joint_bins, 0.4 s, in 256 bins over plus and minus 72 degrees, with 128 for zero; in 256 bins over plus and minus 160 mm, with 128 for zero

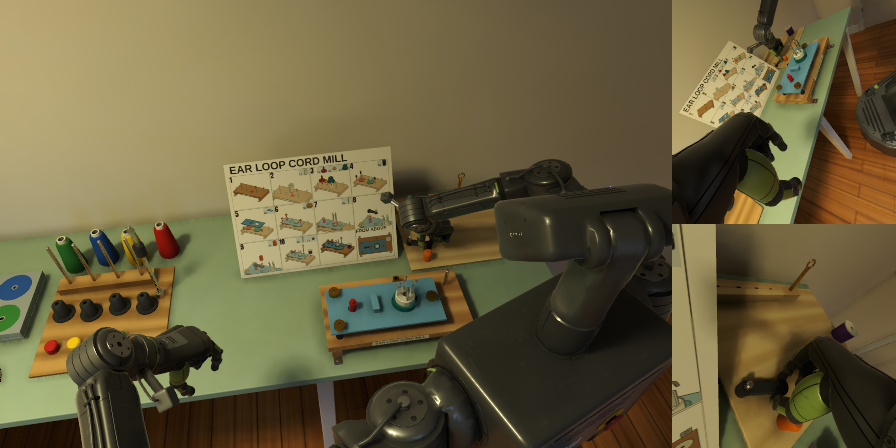R joints 81 27 -107 82 58 -95 138, 532 -220 783, 1 0 -100, 24 -97 0, 8, tips 15 30 124, 17 61 125, 6 44 67, -9 40 60, -21 39 54. L joints 77 99 -68 102 127 -80 -62, 332 432 996, -1 -1 -100, -40 92 0, 25, tips 15 -19 125, 15 -74 125, 7 -44 74, -10 -40 66, -21 -39 60. Torso joints 379. Base. Camera -144 405 1770, 63 -32 -71, -48 -88 -3

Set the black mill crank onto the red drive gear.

138 132 132 136 135 119 125 0 128 128 128 128 128 128 128 128 126 128 129 126 127 129 126 128 128 128 128 128 129 128 66 128 128 128 128 128 128 128 128 128 128 128 128 128 128 128 129 128 128 128
